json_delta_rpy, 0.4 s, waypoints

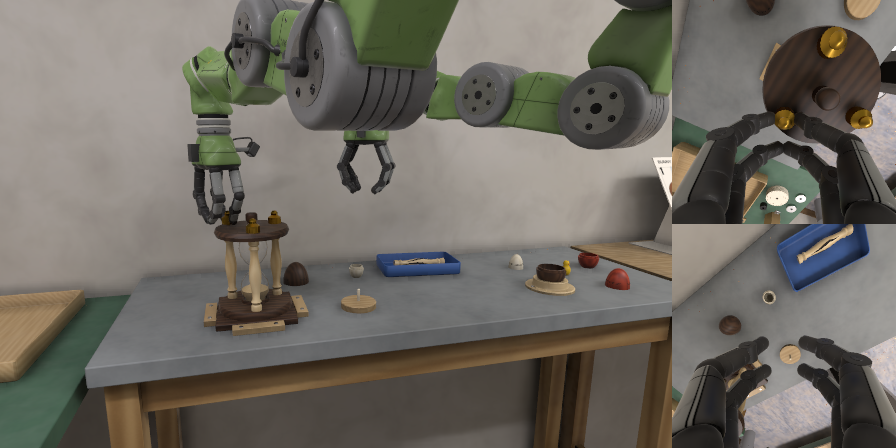R 592 -175 227, 0 1 -100, -82 -58 0, 32, tips 19 -24 146, 18 24 146, -18 24 146, -18 -23 146. L 647 136 188, 0 0 -100, -100 -8 0, 18, tips 19 17 147, 18 -17 147, -18 -7 143, -18 6 143. Base. Camera -131 440 334, 79 -58 -20, -60 -80 -1

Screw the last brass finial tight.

{"right": {"position": {"x": 0.5, "y": 0.7, "z": 0.0}, "rotation": {"roll": -0.2, "pitch": 0.1, "yaw": 0.7}, "thumb": {"thumb_x": 0.0, "thumb_y": -0.7, "thumb_z": 0.1}, "index": {"index_x": 0.0, "index_y": -0.1, "index_z": 0.0}, "middle": {"middle_x": 0.0, "middle_y": -0.5, "middle_z": -0.1}, "ring": {"ring_x": 0.0, "ring_y": 0.8, "ring_z": -0.1}}, "left": {"position": {"x": 14.5, "y": -5.7, "z": 0.0}, "rotation": {"roll": -0.1, "pitch": -0.2, "yaw": -49.6}, "grip": 0.02, "thumb": {"thumb_x": -0.1, "thumb_y": -11.5, "thumb_z": -4.0}, "index": {"index_x": 0.0, "index_y": 15.0, "index_z": -6.1}, "middle": {"middle_x": 0.0, "middle_y": 4.1, "middle_z": -1.7}, "ring": {"ring_x": 0.0, "ring_y": -4.2, "ring_z": -1.8}}, "base": {"forward": -0.2, "left": 0.4, "turn_left": 0.0}}
